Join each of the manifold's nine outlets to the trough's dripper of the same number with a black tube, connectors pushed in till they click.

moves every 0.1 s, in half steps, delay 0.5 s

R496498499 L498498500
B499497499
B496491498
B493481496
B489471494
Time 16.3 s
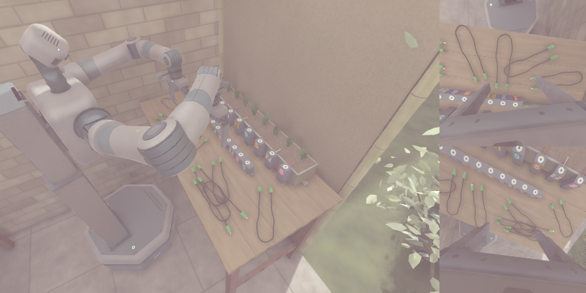C546 R487663413500600500570500428128e466590331 L441686500500600500430500572128e379629557

B486461492
R501500494 B482453490
L498498498 B479446489
B477441487
B476438486
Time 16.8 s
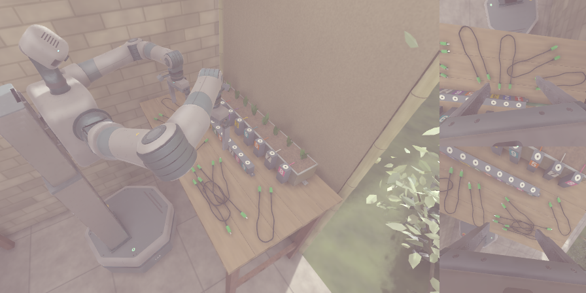C546 R489663405500600500569500428128e467590322 L445686493500600500431500572128e383629549

B475435485
B474433486
B474433486
B475435486
B476439486
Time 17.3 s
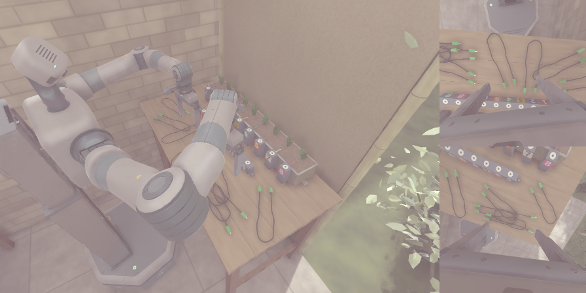C546 R500663370500600500566500425128e475590289 L459686460500600500434500575128e400629520

B478444488
B481450489
B484457491
B487465492
B490474494
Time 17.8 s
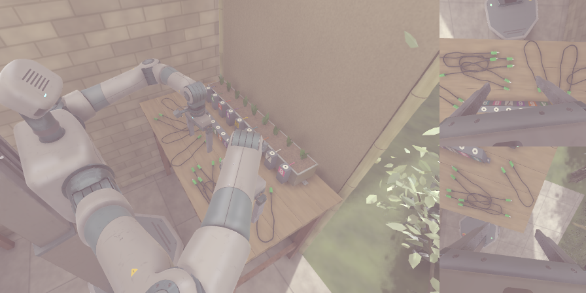C546 R511663328500600500562500422128e482590249 L475686420500600500438500578128e418629483

B494484496
hold
hold
hold
hold
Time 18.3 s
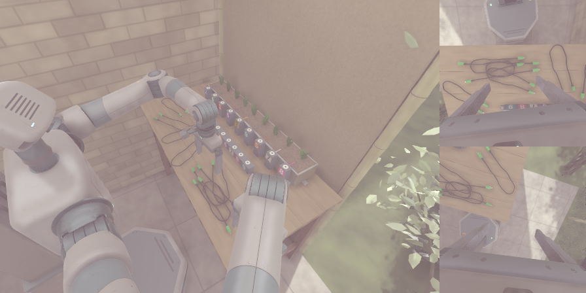C546 R517663302500600500560500420128e485590224 L484686395500600500440500580128e429629460

hold
hold
hold
hold
L495498503500500500460
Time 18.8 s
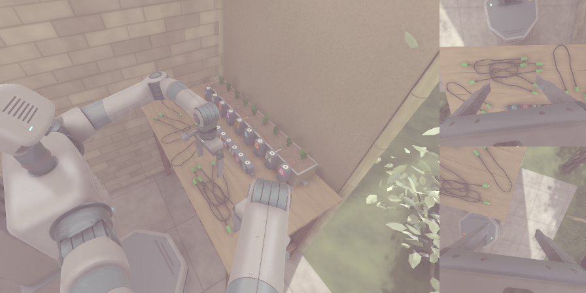C546 R517663302500600500559500420128e485590223 L484686394500600500441500580128e430629458

L494498511500500498460
L491498525501502496460
L485500556503502493460
L478502587506504489460
L468504626507504485460
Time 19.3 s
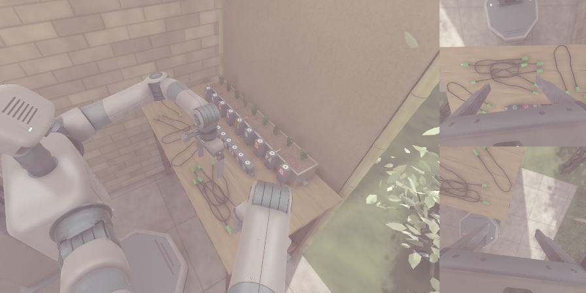C546 R517663301500600500559500420128e485590222 L484686393500600500441500581113e430629458

L463506654510506481500
L459506674510506479500
L458508683512508478460
L457510687514506478479
L459512690515506476500
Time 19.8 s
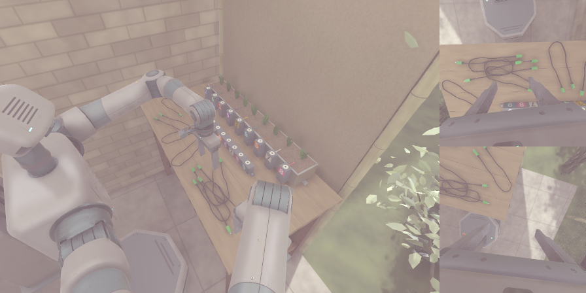C546 R517663301500600500559500420128e485590222 L481686404505600502442501582088e422629466

L459516690515506476500
L459520690515506476500
L459526688514508478500e342528552
L459530688514506478500e346528538
Re503498505 L459538686517506477500e350532529
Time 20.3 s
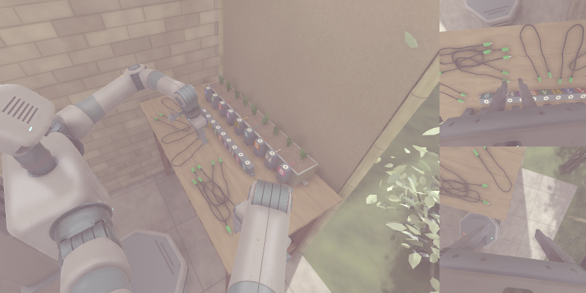C546 R517663301500600500559500420128e485590222 L473688439520598509446503584031e394633486

L462546680517506477500e360536519
L465556664516506479500
L469564643514506480500
L476570609511504486500
L481570578508502489500
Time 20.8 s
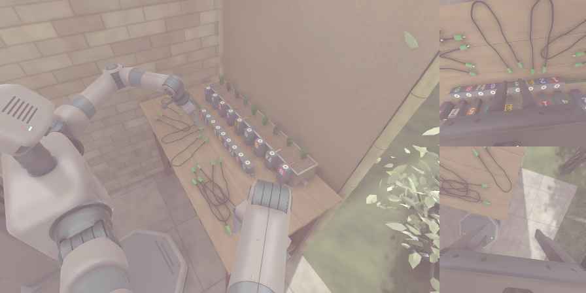C546 R517663301500600500559500420128e485591222 L465694475534592517450503587031e363639495

L490558545505502493500
L494544523
L497526507
hold
hold
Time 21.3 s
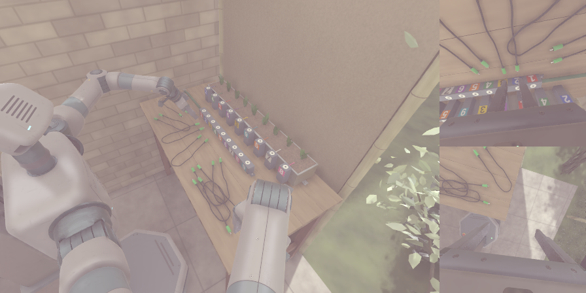C546 R517663301500600500559500420128e485590222 L459706501545586523454501589031e344646496

hold
hold
hold
hold
hold
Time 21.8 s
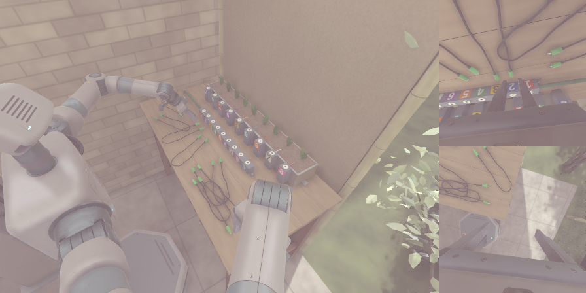C546 R517663301500600500559500420128e485590222 L458712504547585524454500589031e342649495

L498496498
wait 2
L500518498500498500500
L500538498
L500554498
L500556500500498498500
L500546500
L498532498
L500516498
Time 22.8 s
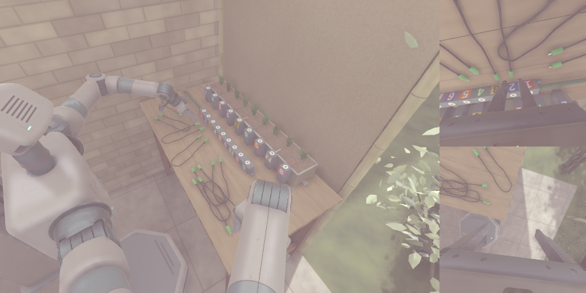C546 R517663301500600500559500420128e485590222 L459714504547585524454500589031e343649495

hold
hold
L498500500500500500469
hold
hold
